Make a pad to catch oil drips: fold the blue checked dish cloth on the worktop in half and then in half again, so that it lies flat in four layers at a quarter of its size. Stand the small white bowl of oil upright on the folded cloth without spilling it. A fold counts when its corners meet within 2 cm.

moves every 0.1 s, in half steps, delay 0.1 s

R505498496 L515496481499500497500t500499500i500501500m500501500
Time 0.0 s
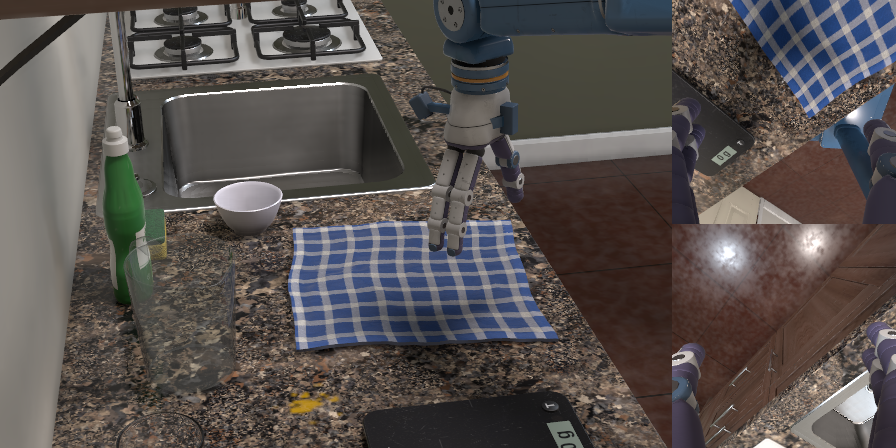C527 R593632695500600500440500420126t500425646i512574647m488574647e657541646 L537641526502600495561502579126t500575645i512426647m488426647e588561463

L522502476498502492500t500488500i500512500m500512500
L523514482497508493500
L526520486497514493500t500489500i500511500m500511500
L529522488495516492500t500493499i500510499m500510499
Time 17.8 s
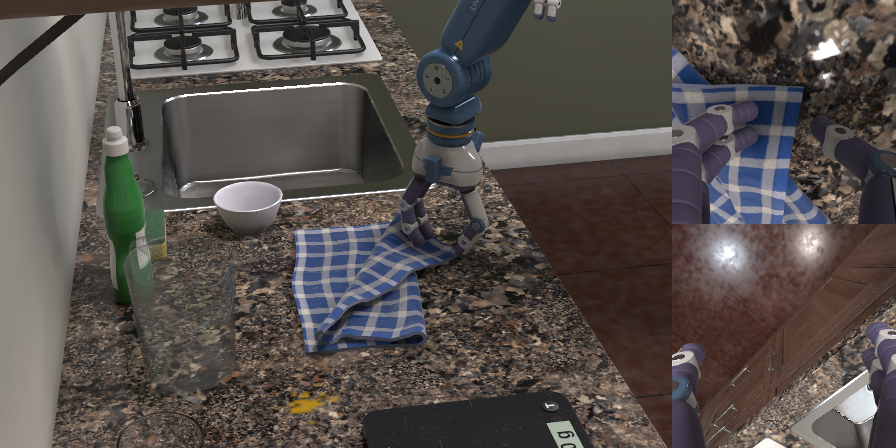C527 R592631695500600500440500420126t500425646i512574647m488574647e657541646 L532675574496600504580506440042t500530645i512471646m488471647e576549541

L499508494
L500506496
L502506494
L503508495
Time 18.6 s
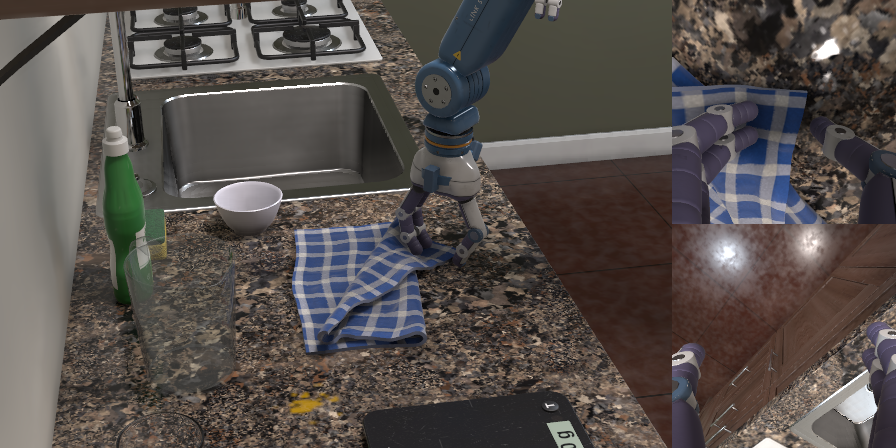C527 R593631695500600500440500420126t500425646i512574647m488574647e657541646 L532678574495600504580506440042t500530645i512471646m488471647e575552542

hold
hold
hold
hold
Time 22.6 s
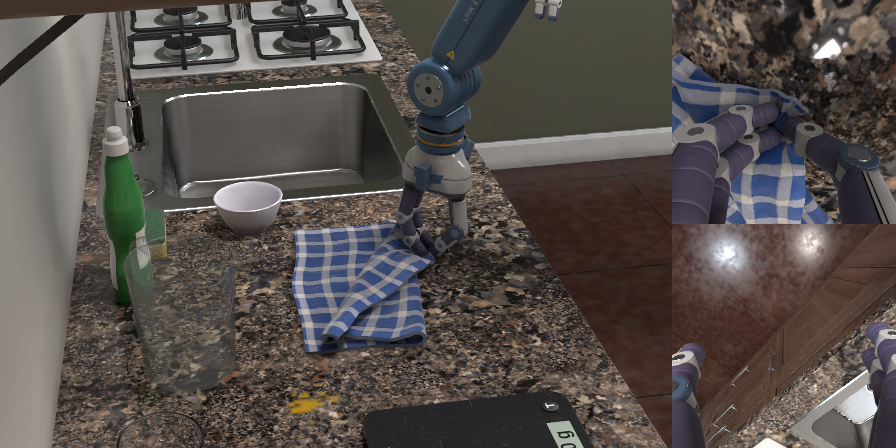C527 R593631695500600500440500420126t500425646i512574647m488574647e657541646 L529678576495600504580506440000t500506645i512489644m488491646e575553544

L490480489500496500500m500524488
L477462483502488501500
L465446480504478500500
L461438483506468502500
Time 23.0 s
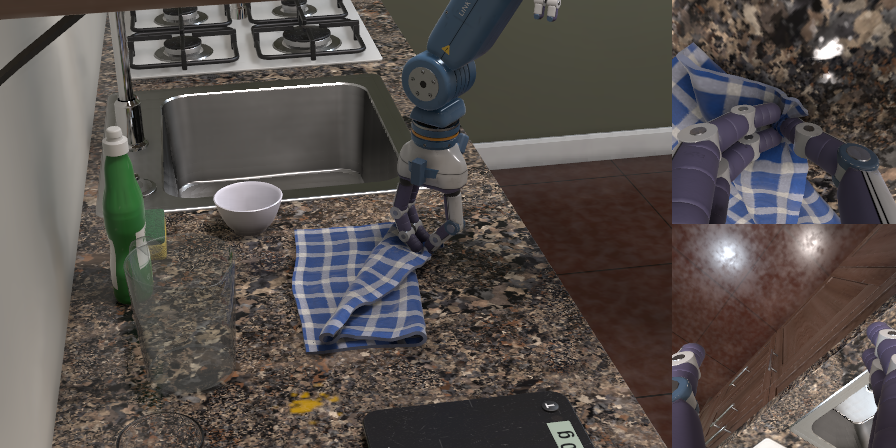C527 R592631695500600500440500420126t500425646i512574647m488574647e657541646 L524672575495600505584507446000t500505645i512489644m488491646e574550539

L459442486506464502500t500473482
L460454491506464502500
L460462496508462503500
L456470498509462501500
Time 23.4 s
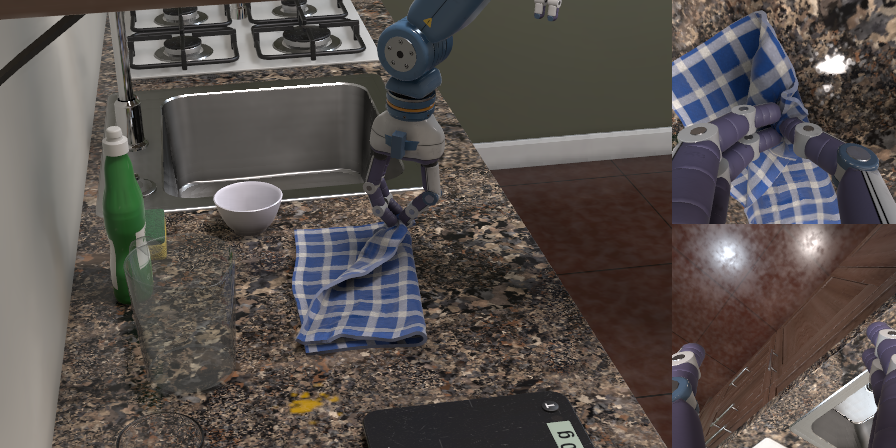C527 R592631695500600500440500420126t500425646i512574647m488574647e657541646 L515662574492599509595510471000t500505645i512490644m488491646e574547534

L453482503507462500500
L449496510507462500500
L447520521509466501500
L446538529509470501500
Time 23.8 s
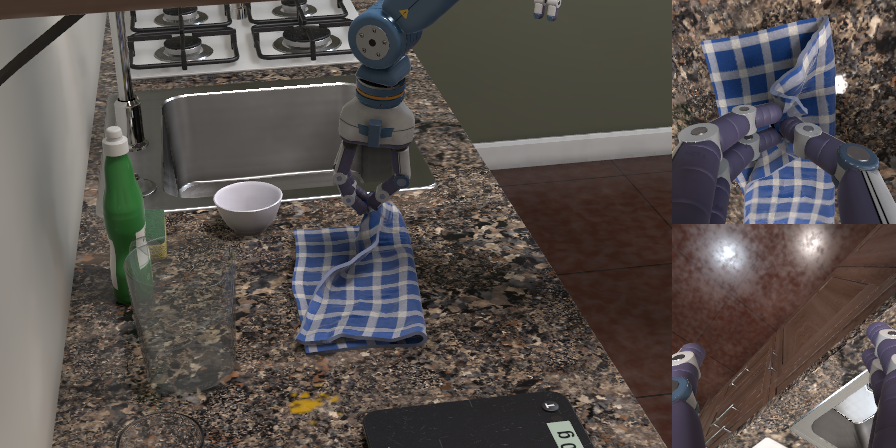C527 R592631695500600500440500420126t500425646i512574647m488574647e657541646 L505660576490599513599511494000t500505644i512490644m488491647e571554536

L464552531504480498500
L484552525
L500532512500498500500
L507508497500500500500
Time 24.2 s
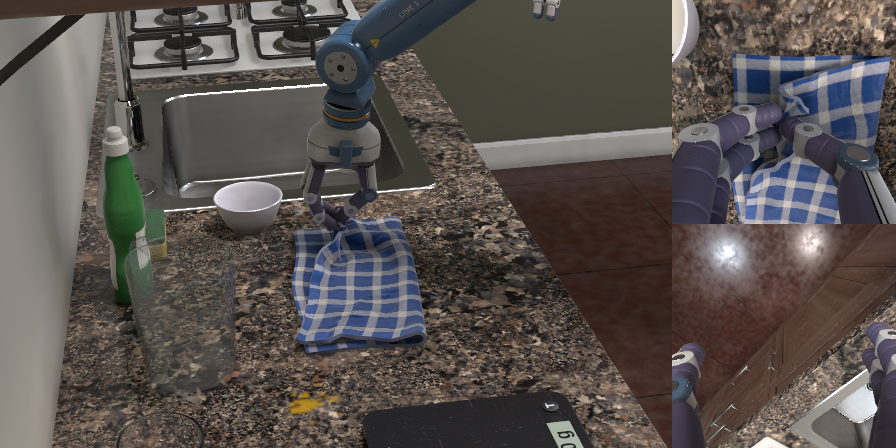C527 R592631695500600500440500420126t500425646i512574647m488574647e657541646 L497671583490599514599509506000t500505644i512490644m488491647e569568543

L515502491
hold
L519508488
hold
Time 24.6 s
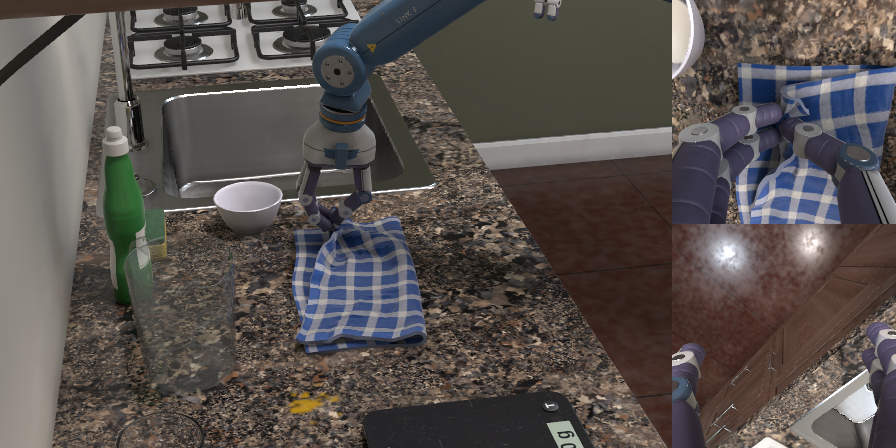C527 R592631695500600500440500420126t500425646i512574647m488574647e657541646 L496670584489598515599510506000t500505644i512490644m488491647e569568543

L516516494
L512526500501500498500
L514538504
L515546502501498498500
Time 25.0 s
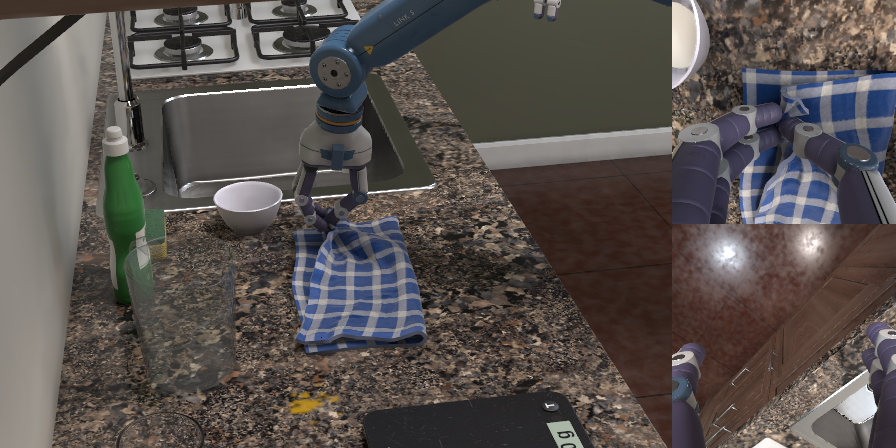C527 R592631695500600500440500420126t500425646i512574647m488574647e657541646 L493673587488598516599511506000t500505644i512490644m488491647e568573545

L521540497
hold
hold
L535518482
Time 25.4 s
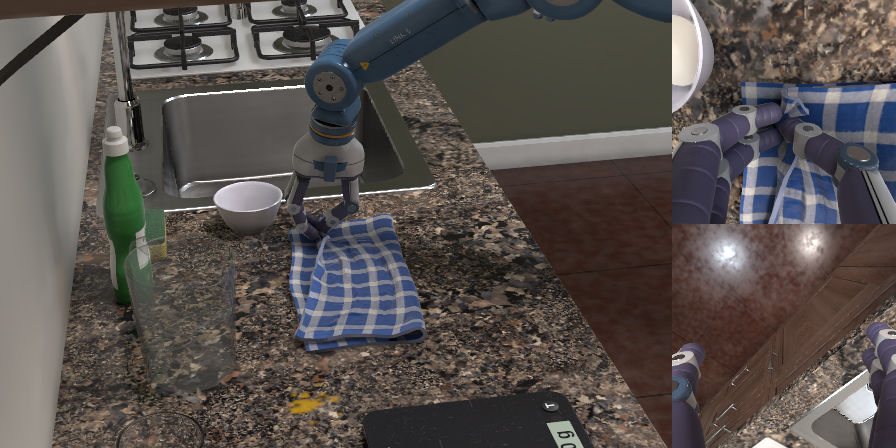C527 R592631695500600500440500420126t500425646i512574647m488574647e657541646 L491675589486597517599513506000t500505644i512490644m488491647e568577546

L536520480497500493500
hold
hold
hold
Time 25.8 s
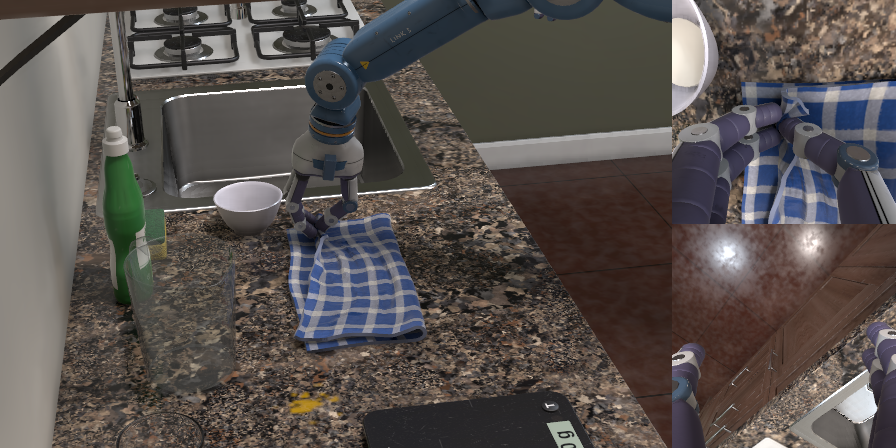C527 R592631695500600500440500420126t500425646i512574647m488574647e657541646 L491675589485597518599514506000t500505644i512490644m488491647e568577546

hold
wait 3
L541520481t500475483i500515493m500524488
Lt500487491i500506496m500513493
L538518481t500510499i500491501m500493499
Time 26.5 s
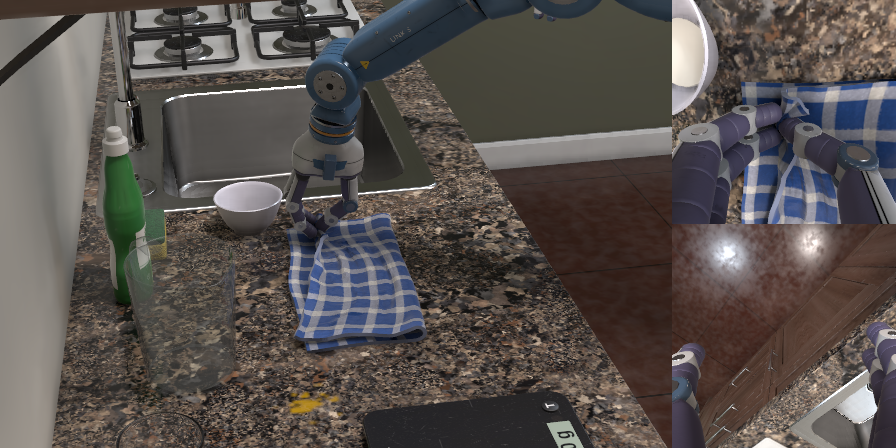C527 R592631695500600500440500420126t500425646i512574647m488574647e657541646 L491675589485597518599514506000t500505644i512490644m488491647e568576546

L538514481t500525501i500481502m500480500
L535496482t500528502i500480503m500478501
L533476481498496492500i500485502m500482501
L533458474499484490500t500508500i500494500m500493500
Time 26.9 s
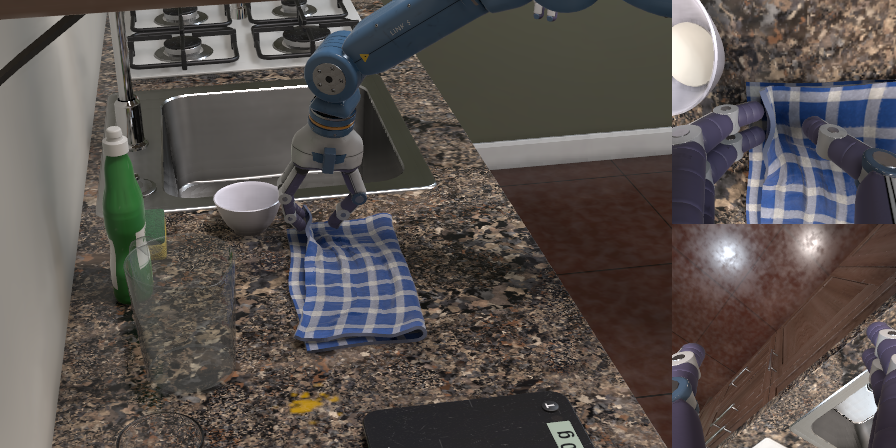C527 R592631695500600500440500420126t500425646i512574647m488574647e657541646 L491670589485597518599514507042t500530646i512471647m488472647e569573545

L534456465500472486500t500501500
L531468451500464486500
L528482437500462486500
L527496432501462487500
